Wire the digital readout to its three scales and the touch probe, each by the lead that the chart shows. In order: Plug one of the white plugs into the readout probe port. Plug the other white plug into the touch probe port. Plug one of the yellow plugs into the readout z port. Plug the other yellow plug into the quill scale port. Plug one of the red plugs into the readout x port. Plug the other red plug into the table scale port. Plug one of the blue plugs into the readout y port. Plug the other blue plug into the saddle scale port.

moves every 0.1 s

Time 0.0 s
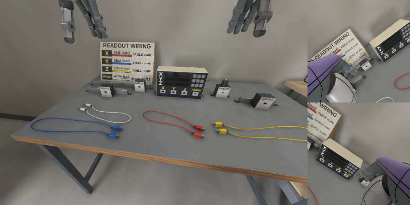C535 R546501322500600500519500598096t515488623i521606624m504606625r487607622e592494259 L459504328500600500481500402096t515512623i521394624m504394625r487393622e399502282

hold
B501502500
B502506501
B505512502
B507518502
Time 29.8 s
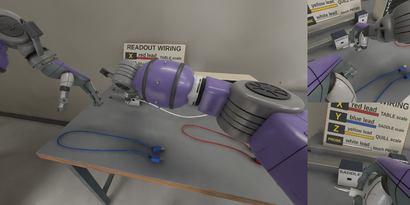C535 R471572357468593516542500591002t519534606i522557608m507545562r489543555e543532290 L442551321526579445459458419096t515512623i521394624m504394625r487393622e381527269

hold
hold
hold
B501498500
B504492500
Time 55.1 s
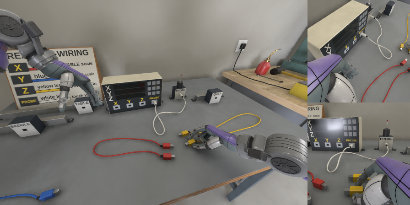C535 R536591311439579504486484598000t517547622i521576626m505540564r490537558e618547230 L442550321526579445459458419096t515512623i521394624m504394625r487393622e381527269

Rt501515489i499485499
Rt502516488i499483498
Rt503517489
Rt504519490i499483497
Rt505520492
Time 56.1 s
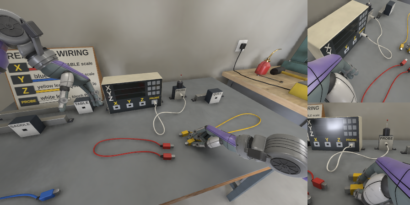C535 R536591311439579504486484598000t518554621i522577628m505540564r490537558e618547229 L442550321526579445459458419096t515512623i521394624m504394625r487393622e381527269

R498484501498502499500
R497483502496505498500
R496486502493508497500
R494486503490512497500
R493486505489514496500
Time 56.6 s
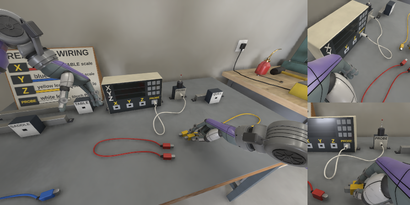C535 R534584312442582503498495600000t519554621i522577628m505540564r490537558e617546234 L442550321526579445459458419096t515512623i521394624m504394625r487393622e381527269

R492486506488514496500
R490486506488514497500e490492529
R489488507488514498500
R488489507487514499500
R488491508487514499500
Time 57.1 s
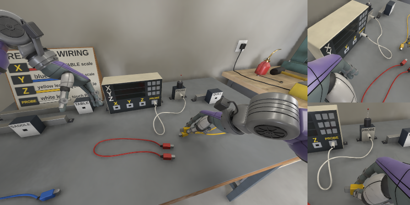C535 R529577315446584498525518595000t519554621i522577628m505540564r490537558e611543249 L442551321526579445459458419096t515512623i521394624m504394625r487393622e381527269

R487492509488514499500
R486493510488513500500
R485493510488513501500
R485494510488514501500
R485495511488514502500
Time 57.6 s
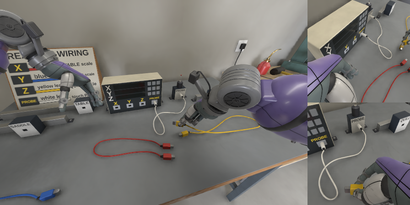C535 R521573320444583493548539579000t519554621i522577628m505540564r490537558e600539265 L442551321526579445459458419096t515512623i521394624m504394625r487393622e381527269

R485497511488514503500
R484498512488514503500
R484498512488514504500
R484498512489514505500
R484499512490514505500
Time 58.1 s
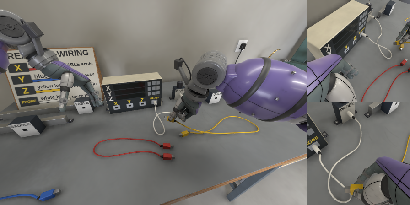C535 R512572327436576490562559552000t519554621i522577628m505540564r490537558e588538276 L442551321526579445459458419096t515512623i521394624m504394625r487393622e381527269

R484500512490513505500
R484501513489514506500
R484502513490514507500
R484503513490514508500
R485503513491514508500
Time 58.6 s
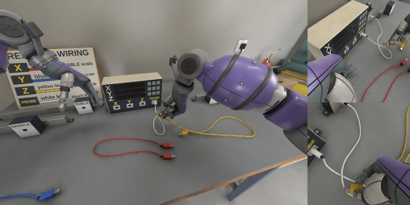C535 R503572334425566494563574522000t519554621i522577628m505540564r490537558e577539282 L442551321526579445459458419096t515512623i521394624m504394625r487393622e381527269

R486504513491514508500
R486504513491514509500
R486505512492514509500
R486506512493514509500
R487506513493514510500
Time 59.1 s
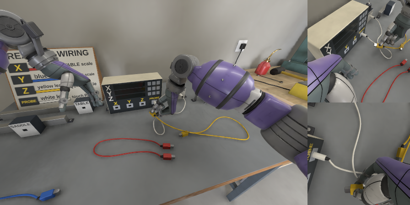C535 R495574341415553506552585494000t519554621i522577628m505540564r490537558e569543285 L442551321526579445459458419096t515512623i521394624m504394625r487393622e381527269

R488506513493514511500
R490507512494514511500
R490506511495514511500
R492507510495513510500
R493507511496511509500
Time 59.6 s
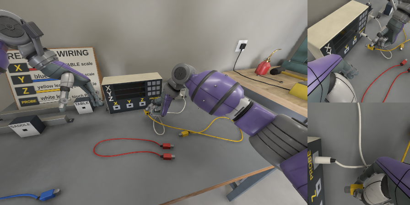C535 R489577349410536523530591472000t519554621i522577628m505540564r490537558e566550284 L442551321526579445459458419096t515512623i521394624m504394625r487393622e381527269

R493508513498508506500
R493509515499505503500
R495506510
R498502504
hold
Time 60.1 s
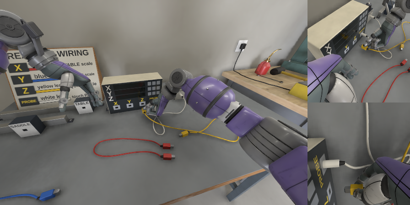C535 R486580355410531530522592468000t519554621i522577628m505540564r490537558e562552285 L442551321526579445459458419096t515512623i521394624m504394625r487393622e381527269

hold
R500500504502500501500
R500500508504499502500
R499500509504499502500
R499500509503499502500
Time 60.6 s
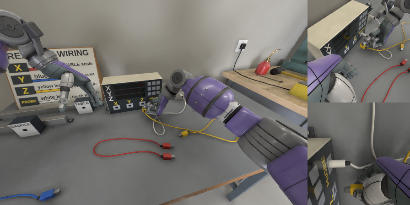C535 R486580357409528530520594472000t519554621i522577628m505540564r490537558e561552285 L442551321526579445459458419096t515512623i521394624m504394625r487393622e381527269

R499499509502500501500
R498499509501500500500
R498499509
R498500508
R499500507
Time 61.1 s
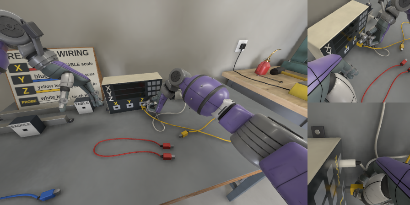C535 R485580362409527530519595474000t519554621i522577628m505540564r490537558e557550287 L442551321526579445459458419096t515512623i521394624m504394625r487393622e381527269

R500499506
R500499504
hold
hold
hold
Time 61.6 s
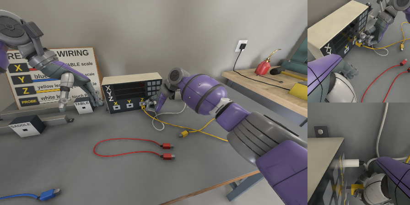C535 R485580363409527530519595474000t518555621i522577628m505540564r490537558e555550287 L442551321526579445459458419096t515512623i521394624m504394625r487393622e381527269

R500499504
R499499507
R498499507
R498500507
hold
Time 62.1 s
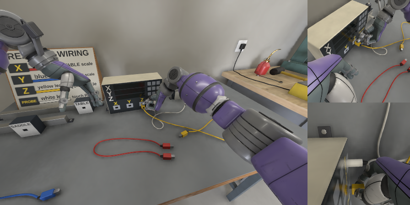C535 R484580365409527530519594473000t517556620i521578628m505540564r490537558e552548288 L442551321526579445459458419096t515512623i521394624m504394625r487393622e380527269

hold
R500500502
R500500501
R500500501
hold
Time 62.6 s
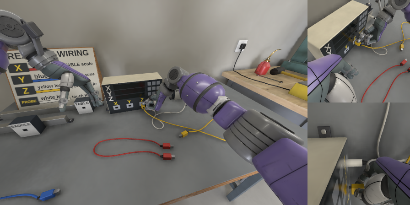C535 R484579364409527530519594474000t517556620i522578628m505540564r490537558e553548288 L442551321526579445459458419096t515512623i521394624m504394625r487393622e381527269

hold
Rt500495501i500512500
Rt500493501i500518499
Rt501491501i500523497
Rt500493501i500508498
Rt499493502i500498499
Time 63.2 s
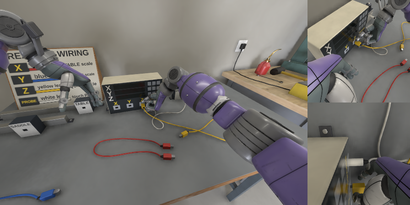C535 R484579365409527531519595474007t518547621i521597626m505540564r490537558e552548288 L442551321526579445459458419096t515512623i521394624m504394625r487393622e381527269

R501501500t498495502i500495500
Rt498494502i500494500
Rt498495502i500495500
Rt499495501
Ri500499499
